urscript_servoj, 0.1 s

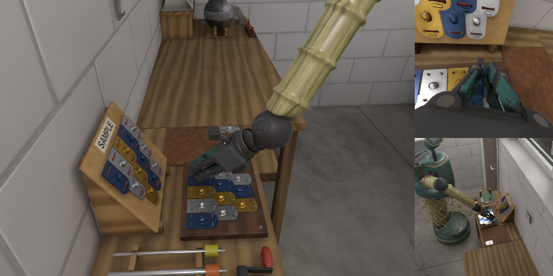R joints 126 29 19 119 5 32 133, 785 -194 56, 71 22 -67, 29 -96 0, 12. Torso joints 620. Base. Camera 405 281 571, 49 -66 -57, -81 -58 -2
servoj([2.2006, 0.5033, 0.3262, 2.0707, 0.0955, 0.5499, 2.3273])
rq_move(229)
set_torso([0.620])
set_base([0.000, 0.000, 0.0000])

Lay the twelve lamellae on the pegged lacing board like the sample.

servoj([2.1998, 0.5052, 0.3264, 2.0700, 0.0939, 0.5490, 2.3272])
rq_move(164)
